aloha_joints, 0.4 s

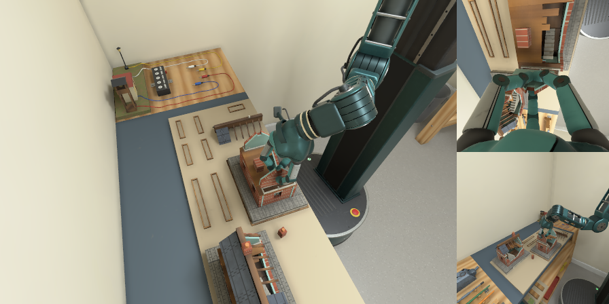R joints -34 10 105 -46 -91 -114, 466 142 169, 20 -2 -98, -74 65 -17, 5, tips 0 -6 150, 5 3 151, -17 10 152. Torso joints 799. Base. Camera 707 403 705, -24 -55 -80, -90 44 -4
[-0.593, 0.175, 1.835, -0.795, -1.589, -1.986, 0.03, 0.000, -0.006, 0.150, 0.005, 0.003, 0.151, -0.017, 0.010, 0.152, 0.799, 0.000, 0.000, 0.000]

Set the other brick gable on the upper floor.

[-0.616, 0.176, 1.813, -0.794, -1.586, -2.007, 0.13, 0.000, 0.013, 0.137, -0.022, -0.013, 0.127, 0.014, -0.008, 0.130, 0.799, 0.000, 0.000, 0.000]
